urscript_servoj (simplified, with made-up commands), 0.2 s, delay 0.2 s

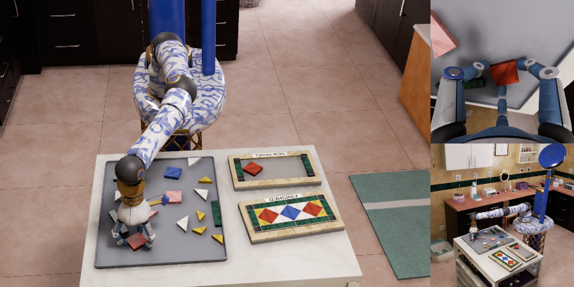R joints -13 82 -67 48 68 79 -20, 686 -98 840, 0 0 -100, 98 -20 0, 54, tips 0 -34 147, 30 17 146, -31 18 146. Torso joints 547. Base. Camera 1767 33 2001, -79 6 -61, 7 100 1
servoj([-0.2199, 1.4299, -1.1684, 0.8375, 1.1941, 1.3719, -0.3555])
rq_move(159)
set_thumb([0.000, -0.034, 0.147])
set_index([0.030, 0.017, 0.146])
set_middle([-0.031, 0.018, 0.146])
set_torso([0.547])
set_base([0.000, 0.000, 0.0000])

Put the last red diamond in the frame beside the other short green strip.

servoj([-0.2397, 1.3980, -1.1721, 0.8627, 1.1765, 1.3916, -0.3647])
rq_move(186)
set_thumb([0.000, -0.030, 0.145])
set_index([0.026, 0.015, 0.145])
set_middle([-0.026, 0.015, 0.145])
set_base([0.000, 0.000, 0.0005])
